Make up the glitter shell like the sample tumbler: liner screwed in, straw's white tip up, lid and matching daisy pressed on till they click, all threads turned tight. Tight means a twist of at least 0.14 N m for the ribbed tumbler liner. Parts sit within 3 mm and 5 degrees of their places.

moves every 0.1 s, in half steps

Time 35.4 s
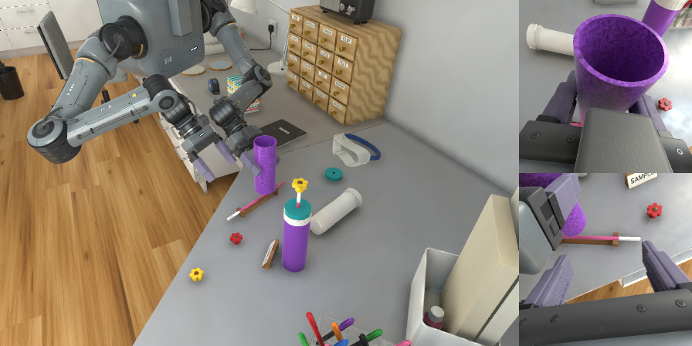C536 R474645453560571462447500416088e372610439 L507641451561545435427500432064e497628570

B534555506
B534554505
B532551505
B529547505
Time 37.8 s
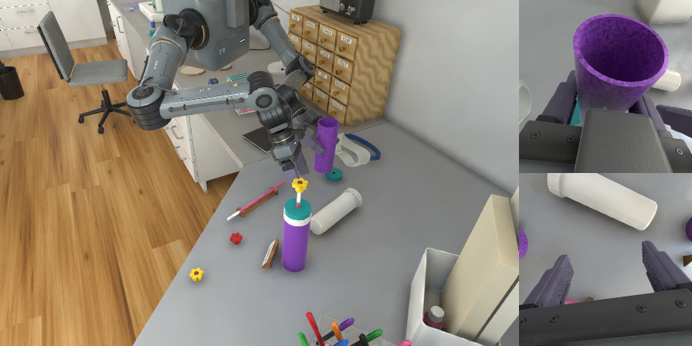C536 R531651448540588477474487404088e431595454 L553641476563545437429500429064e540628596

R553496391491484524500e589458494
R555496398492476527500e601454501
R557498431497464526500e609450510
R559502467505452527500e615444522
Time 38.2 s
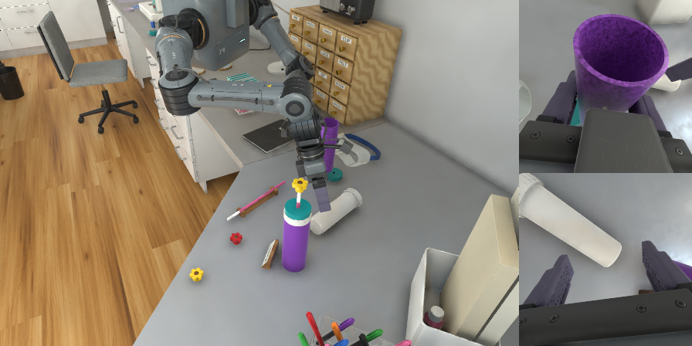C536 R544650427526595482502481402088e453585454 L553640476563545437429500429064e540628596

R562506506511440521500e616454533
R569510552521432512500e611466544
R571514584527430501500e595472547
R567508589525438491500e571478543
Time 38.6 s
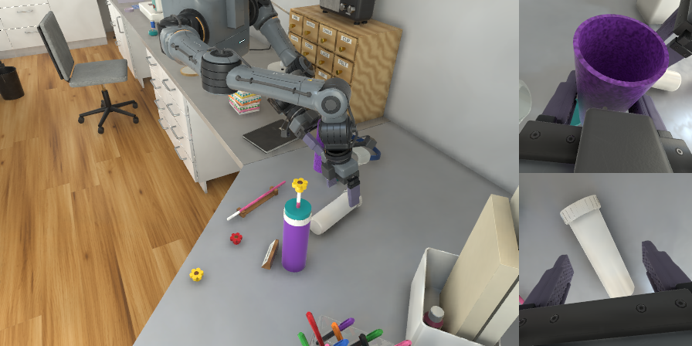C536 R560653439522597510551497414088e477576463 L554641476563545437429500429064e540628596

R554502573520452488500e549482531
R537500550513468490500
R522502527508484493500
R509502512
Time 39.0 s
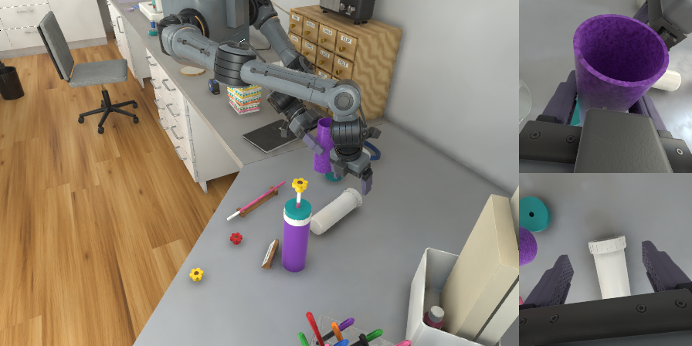C536 R567653448525594522567500426088e485574469 L553641476563545437429500429064e540628596

R500502503501498498500
hold
hold
R503512500
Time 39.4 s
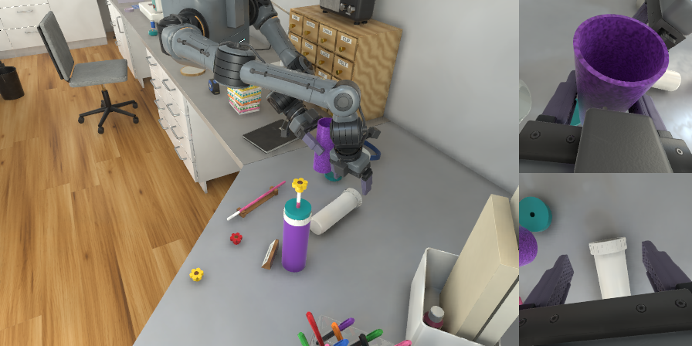C536 R567653449526594523568500426088e485574469 L553641476563545437429500429064e540628596

R506526502
R508542506
R509550507
R509552507
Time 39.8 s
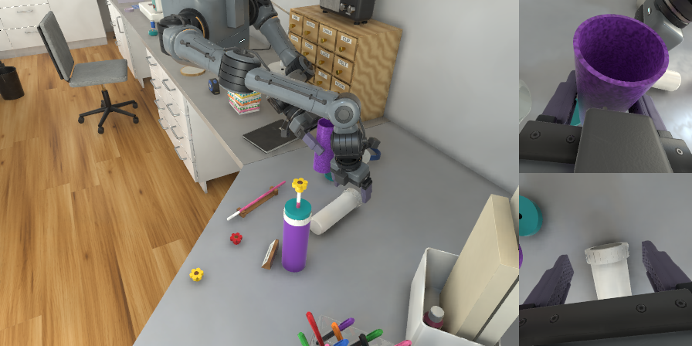C536 R568661450525594523568500426088e488579471 L553641476563545437429500429064e540628596

R511550506
R506542505499500502500
R505528504
R502514501
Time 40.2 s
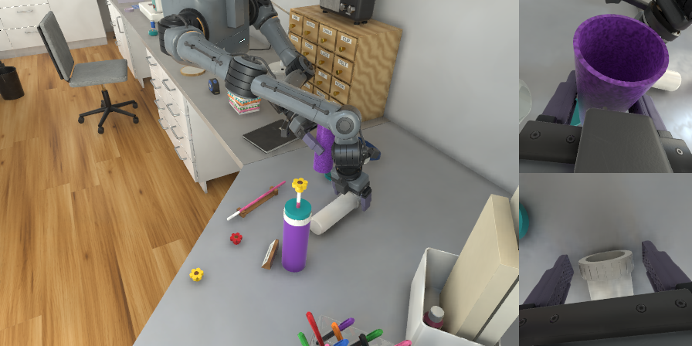C536 R570671451524594523568500426088e492584475 L553641476563545437429500429064e540628596

hold
R501500498
hold
hold
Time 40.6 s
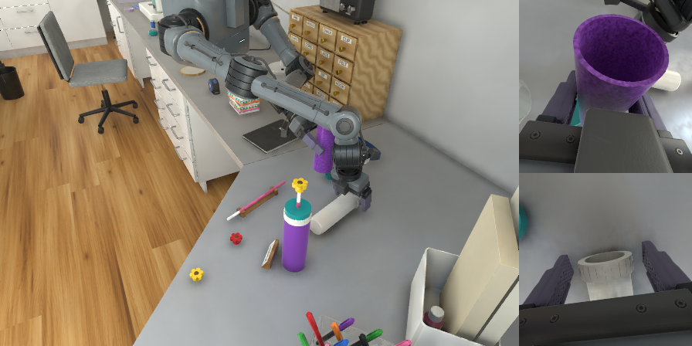C536 R570671451525594523568500426088e492584475 L553641476563545437429500429064e540628596

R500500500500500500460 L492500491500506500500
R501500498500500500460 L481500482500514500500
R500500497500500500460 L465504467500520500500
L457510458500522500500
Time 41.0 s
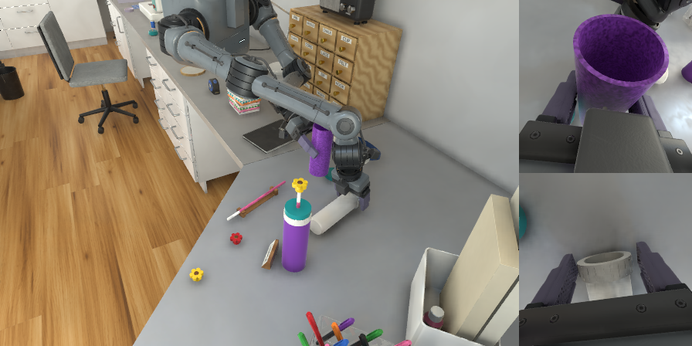C536 R570671451525594523568500426068e492584475 L548642471555545430422500438064e537630595

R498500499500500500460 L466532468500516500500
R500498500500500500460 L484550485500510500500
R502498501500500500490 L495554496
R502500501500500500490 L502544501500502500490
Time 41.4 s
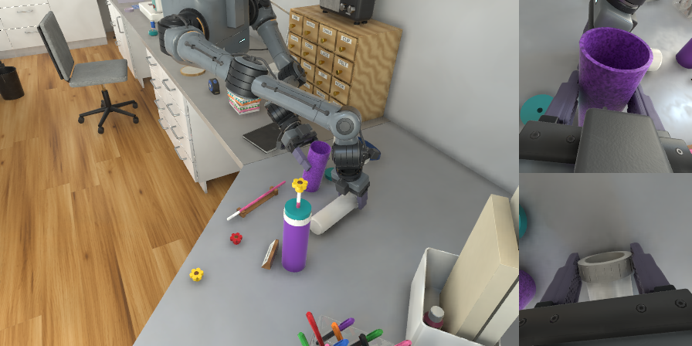C536 R570671451525594523568500426061e492584475 L545650468551545427418500443061e532633595

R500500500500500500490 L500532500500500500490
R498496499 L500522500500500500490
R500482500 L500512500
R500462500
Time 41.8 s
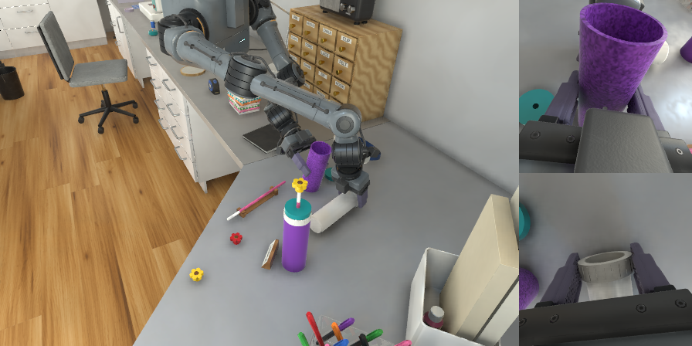C536 R570668451525594523568500426061e491583474 L544656468550545427418500443060e531634596

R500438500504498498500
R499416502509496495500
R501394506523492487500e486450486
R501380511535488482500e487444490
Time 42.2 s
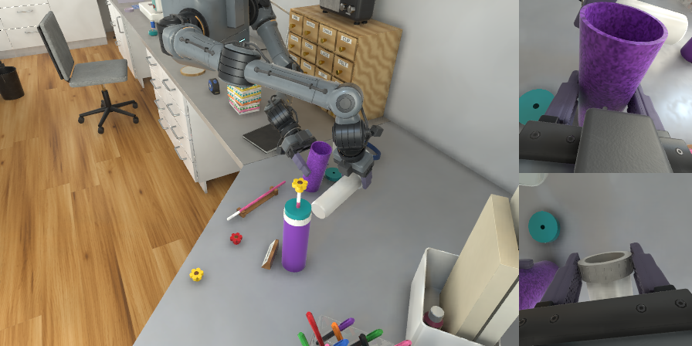C536 R570651452529590532570503429061e488574471 L545656468551545427418500443060e531634596

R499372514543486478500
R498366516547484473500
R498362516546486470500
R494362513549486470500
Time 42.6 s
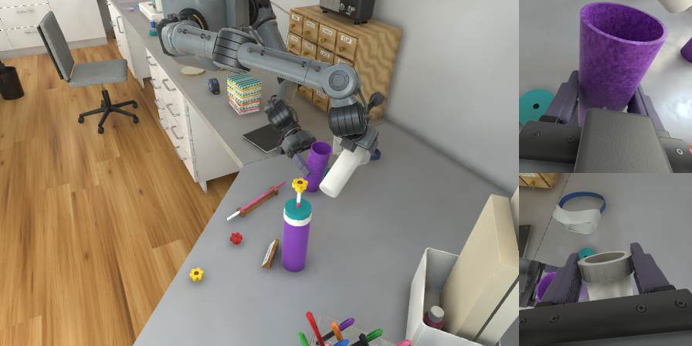C536 R570618455541563566580511441061e485565470 L545656468551545427418500443060e531635596

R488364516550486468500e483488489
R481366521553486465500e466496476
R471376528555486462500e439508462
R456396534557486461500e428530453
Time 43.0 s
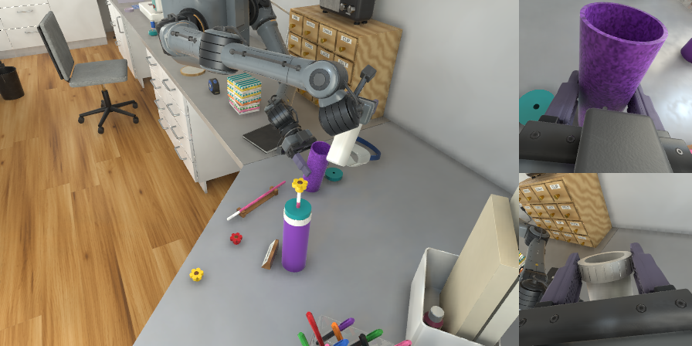C536 R564590461543520588588509454061e477563464 L545656468550545427418500443060e531634596

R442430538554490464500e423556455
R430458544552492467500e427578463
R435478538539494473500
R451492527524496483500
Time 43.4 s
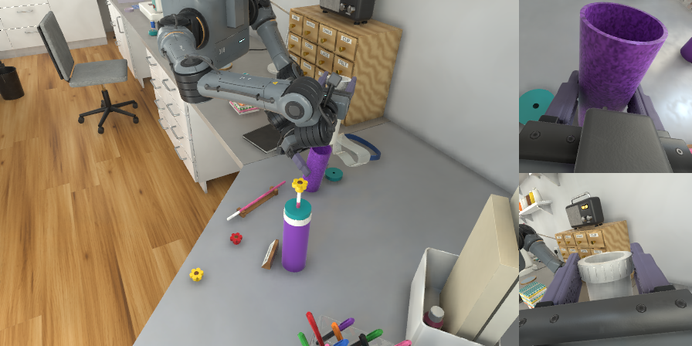C536 R552582468540483590592503460061e462578457 L545656468550545427418500443060e531634596

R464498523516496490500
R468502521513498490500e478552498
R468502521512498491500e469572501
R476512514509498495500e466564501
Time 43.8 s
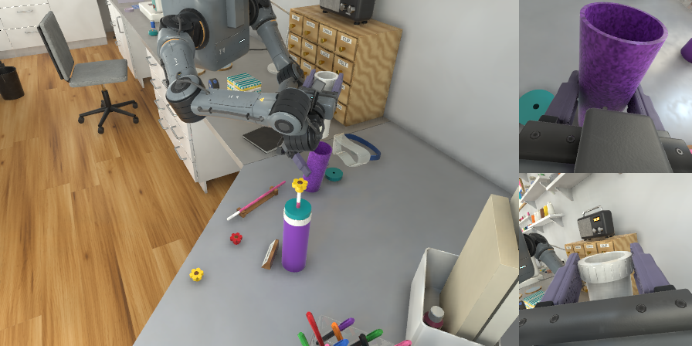C536 R544582473536470588593500462061e457590456 L545656468551545427418500443060e531634596

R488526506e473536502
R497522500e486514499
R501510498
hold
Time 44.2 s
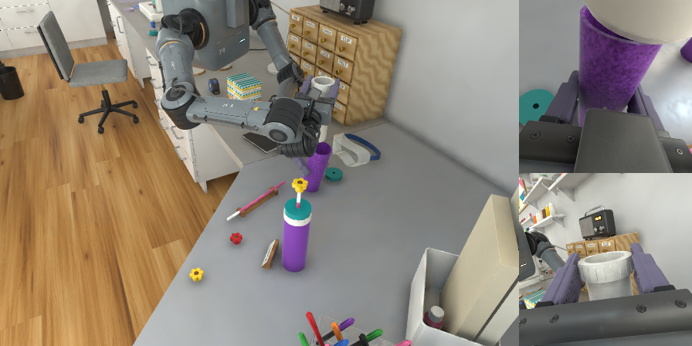C536 R543585473536469588593500463061e453595456 L545656468551545427418500443060e531634596

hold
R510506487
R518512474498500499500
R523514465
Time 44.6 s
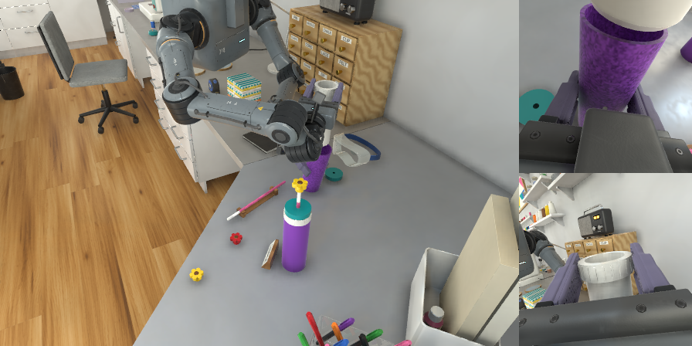C536 R546587470535469588593499463061e454591456 L545656468551545427418500443060e531634596

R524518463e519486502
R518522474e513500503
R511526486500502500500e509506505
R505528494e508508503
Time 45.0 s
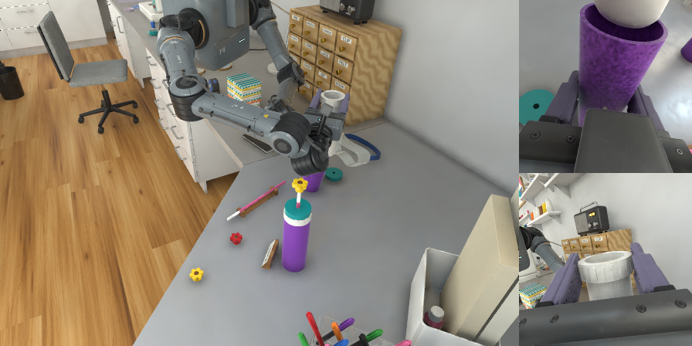C536 R549592465535469588593499463061e457589456 L545656468551546427418500443060e531634596

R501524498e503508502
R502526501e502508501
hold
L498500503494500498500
